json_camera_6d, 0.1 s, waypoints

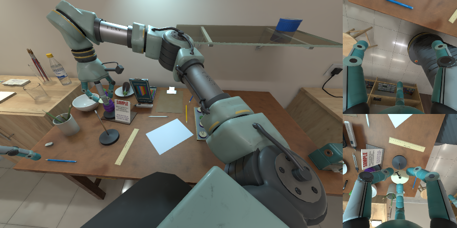R -258 -60 492, 0 73 68, -47 60 -64, 37, tips 0 -24 146, 21 13 146, -26 15 147. L -450 159 323, 0 73 68, 75 -45 48, 142, tips 0 82 147, 71 -41 147, -71 -41 147. Base. Head -41 43. Camera 549, 0 -73 -69
{"right": {"position": [-0.258, -0.060, 0.492], "rotation": [0.882, 0.321, -0.347, -0.472, 0.604, -0.642], "gripper": 0.037, "thumb": [0.000, -0.024, 0.146], "index": [0.021, 0.013, 0.146], "middle": [-0.026, 0.015, 0.147]}, "left": {"position": [-0.450, 0.159, 0.323], "rotation": [-0.659, -0.516, 0.548, 0.752, -0.449, 0.482], "gripper": 0.142, "thumb": [0.000, 0.082, 0.147], "index": [0.071, -0.041, 0.147], "middle": [-0.071, -0.041, 0.147]}, "base": [0.000, 0.000, 0.000], "head": [-0.719, 0.751]}

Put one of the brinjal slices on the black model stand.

{"right": {"position": [-0.307, -0.059, 0.494], "rotation": [0.846, 0.370, -0.383, -0.532, 0.582, -0.614], "gripper": 0.022, "thumb": [0.000, -0.019, 0.144], "index": [0.012, 0.009, 0.143], "middle": [-0.016, 0.010, 0.143]}, "left": {"position": [-0.450, 0.159, 0.323], "rotation": [-0.659, -0.517, 0.547, 0.752, -0.450, 0.482], "gripper": 0.142, "thumb": [0.000, 0.082, 0.147], "index": [0.071, -0.041, 0.147], "middle": [-0.071, -0.041, 0.147]}, "base": [0.000, 0.000, 0.000], "head": [-0.714, 0.751]}
